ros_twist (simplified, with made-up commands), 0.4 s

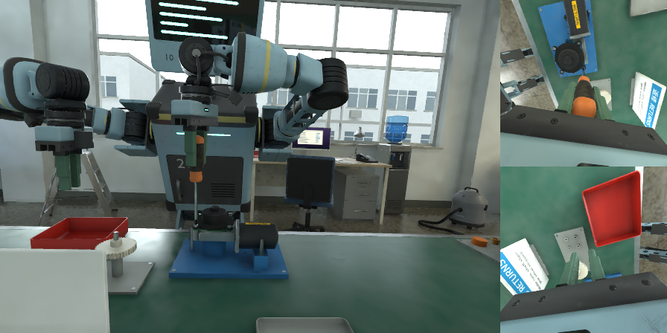R 441 -250 187, 0 0 -100, -100 2 0, 19. L 442 20 247, -1 0 -100, 92 -40 -1, 29. Base. Camera 995 108 318, -99 6 -15, 5 100 4

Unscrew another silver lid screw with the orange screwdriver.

right_twist: {linear: {x: 0.000, y: 0.000, z: 0.000}, angular: {x: 0.00, y: 0.00, z: 0.00}}
right_gripper: {position: 0.019}
left_twist: {linear: {x: 0.000, y: 0.003, z: 0.000}, angular: {x: 0.00, y: -0.02, z: 2.09}}
left_gripper: {position: 0.000}
cmd_vel: {linear: {x: 0.000, y: 0.000}, angular: {z: 0.000}}
